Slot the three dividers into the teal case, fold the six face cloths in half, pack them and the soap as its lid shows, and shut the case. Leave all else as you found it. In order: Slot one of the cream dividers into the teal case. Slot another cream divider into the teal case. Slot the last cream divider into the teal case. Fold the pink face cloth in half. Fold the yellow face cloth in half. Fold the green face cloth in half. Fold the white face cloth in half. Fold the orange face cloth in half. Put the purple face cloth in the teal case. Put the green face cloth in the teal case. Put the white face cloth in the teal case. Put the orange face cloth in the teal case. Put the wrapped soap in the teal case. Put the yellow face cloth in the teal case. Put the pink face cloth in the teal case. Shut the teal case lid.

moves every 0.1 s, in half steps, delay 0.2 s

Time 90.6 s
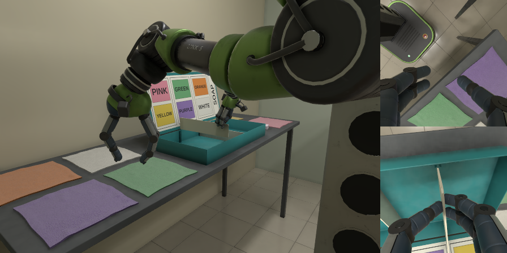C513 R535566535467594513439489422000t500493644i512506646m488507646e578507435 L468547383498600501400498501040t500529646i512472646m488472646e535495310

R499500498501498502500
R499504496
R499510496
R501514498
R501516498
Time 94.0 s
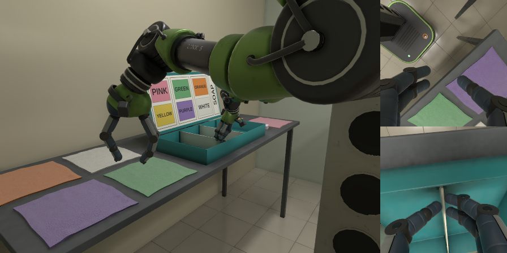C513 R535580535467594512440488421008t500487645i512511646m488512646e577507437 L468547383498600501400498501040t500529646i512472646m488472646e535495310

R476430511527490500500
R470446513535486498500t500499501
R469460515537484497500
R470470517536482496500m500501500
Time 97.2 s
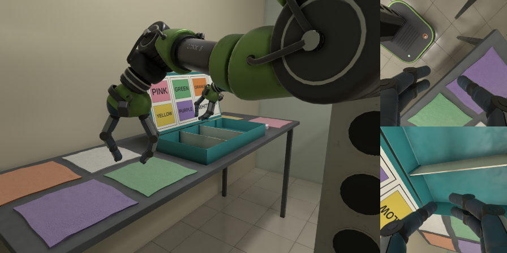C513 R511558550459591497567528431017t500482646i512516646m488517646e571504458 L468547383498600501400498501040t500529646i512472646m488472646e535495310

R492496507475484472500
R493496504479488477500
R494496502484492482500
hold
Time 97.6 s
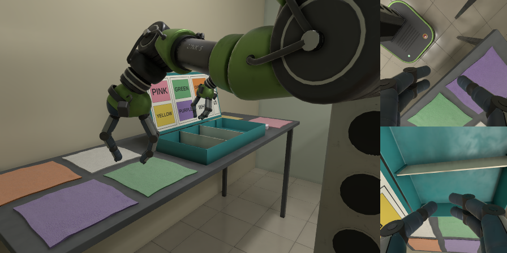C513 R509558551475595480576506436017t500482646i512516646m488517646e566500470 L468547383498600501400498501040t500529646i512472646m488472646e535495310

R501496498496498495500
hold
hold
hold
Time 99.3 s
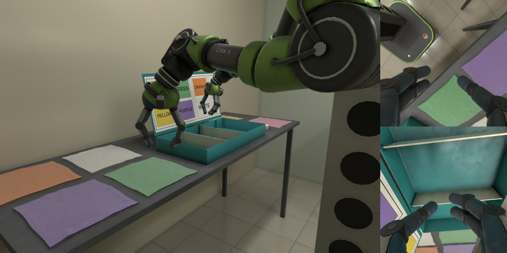C513 R525558578481595476578500437017t500482646i512516646m488517646e580498500 L483547410498600502400498501040t500529646i512472646m488472646e551495337

B509434500
B510433500
B510432500
B510433500
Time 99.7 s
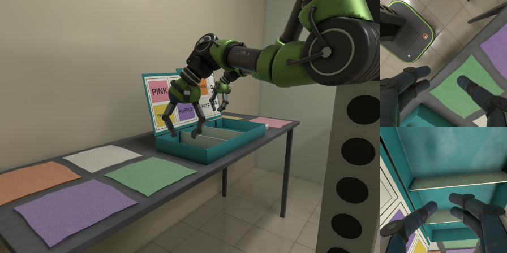C513 R540558605480595476578500437017t500482646i512516646m488517646e597498530 L499547437498600501400498501040t500529646i512472646m488472646e568495367

B509435500
B509437499
B508440499
B508443500
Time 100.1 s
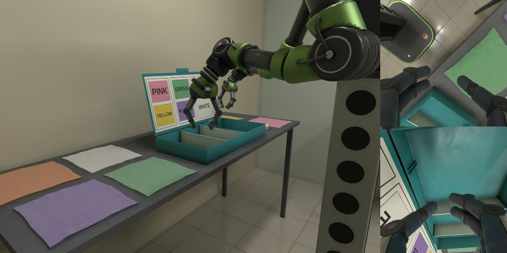C513 R555558630480595476578500437017t500482646i512516646m488517646e611498555 L514547462498600501400498501040t500529646i512472646m488472646e582495392

B507448500
B507453500
B506459500
B505465500
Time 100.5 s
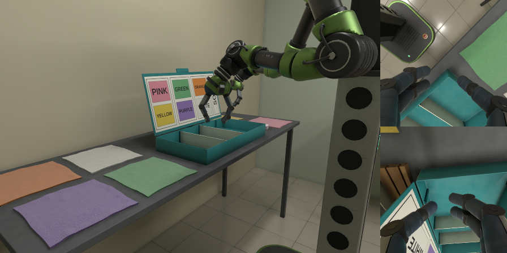C513 R566558649480595476578500437017t500482646i512516646m488517646e620498570 L524547480497600501400497501040t500529646i512472646m488472646e591495407

B504472500
B503478500
B502485500
hold
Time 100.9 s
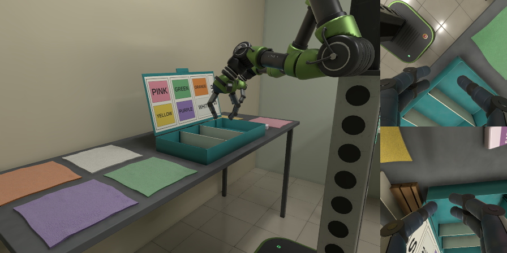C513 R574558663480595476578500437017t500482646i512516646m488517646e629498585 L533547495497600501400497501040t500529646i512472646m488472646e601495423

B505499500
B514500500
B527500500
B538500500
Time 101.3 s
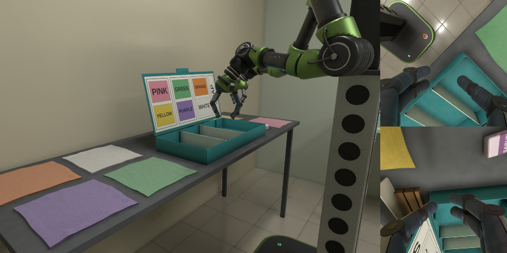C513 R575558666480595476578500437017t500482646i512516646m488517646e628498588 L534547497497600502400497501040t500529646i512472646m488472646e600495426

B547500500
B552500500
B554500500
B552500500
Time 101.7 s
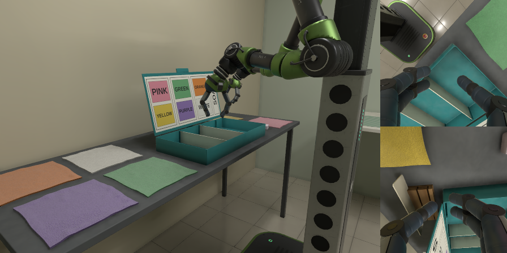C513 R562558676480595476578500437017t500482646i512516646m488517646e613498600 L520547508497600502400497501040t500529646i512472646m488472646e585496438

B547500500
B539500499
B528500499
B516500500
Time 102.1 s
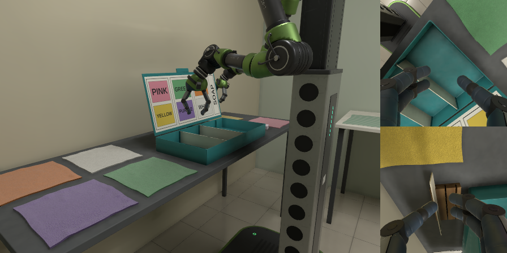C513 R544558690481595476578500437017t500482646i512516646m488517646e598498612 L503547522498600501400498501040t500529646i512472646m488472646e569495450

hold
hold
hold
hold
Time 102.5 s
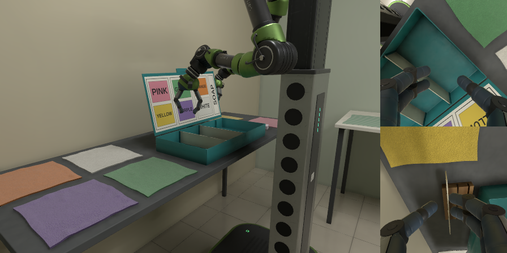C513 R540558694481595476578500437017t500482646i512516646m488517646e595498614 L498547525498600501400498501040t500529646i512472646m488472646e566495452

hold
hold
R498500501
hold
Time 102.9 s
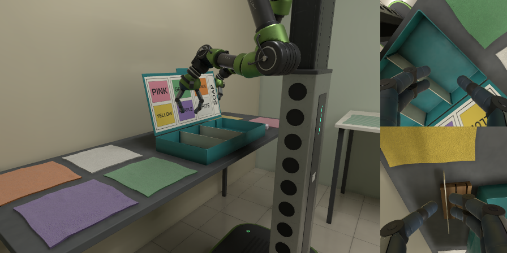C513 R540558693480595476578500437017t500482646i512516646m488517646e595498615 L499547525498600501400498501040t500529646i512472646m488472646e566495452

hold
hold
hold
hold
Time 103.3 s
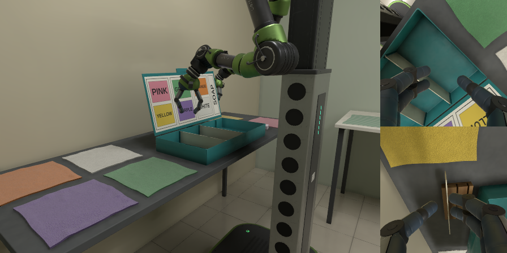C513 R540558694480595476578500437017t500482646i512516646m488517646e595498615 L499547525498600501400498501040t500529646i512472646m488472646e566495452

R496510493t500503500i500498501m500497501
R493522483t500506498i500497499m500496499
R490540472t500502500i500498500m500498500
R485554465
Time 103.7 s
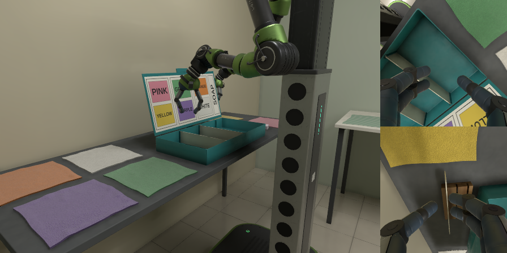C513 R540559693480595476578500437015t500483646i512516647m488516647e595498614 L498547525498600501400498501040t500529646i512472646m488472646e565495452

R482562461500502500500
R480564462
R485558469
R487548479
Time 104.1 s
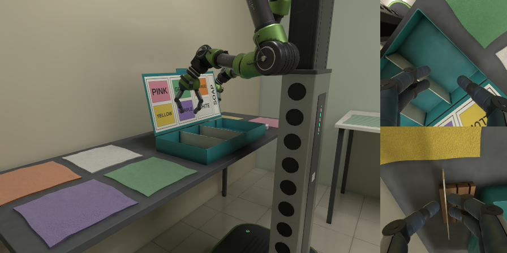C513 R537568688480595476577500437012t500485646i512514646m488515647e594500611 L499547525498600501400498501040t500529646i512472646m488472646e565495452

R492536486
R495530489
R495528491
R496528493
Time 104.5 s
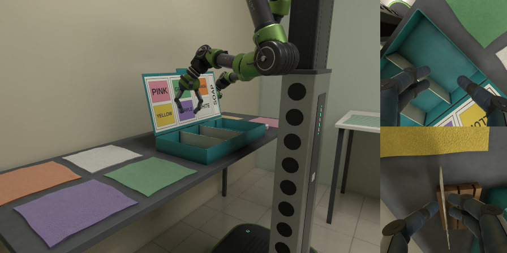C513 R535577684480595476577500436012t500485646i512514646m488515647e593500611 L498547525498600501400498501040t500529646i512472646m488472646e565495452

R498524494
R498518494
hold
hold
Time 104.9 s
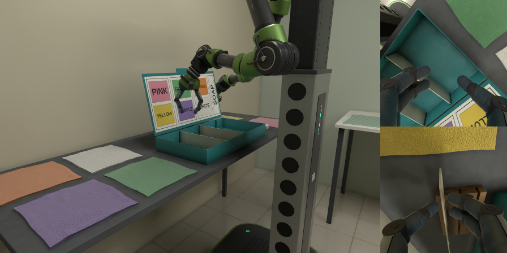C513 R534582683480595476577500436012t500485646i512514646m488515647e593499612 L498547525498600501400498501040t500529646i512472646m488472646e565495452

hold
Rt500505500i500497500m500496500
R500500500i500496500m500495500
Rt500506500i500496500m500495500
Rt500506500i500496500m500495500
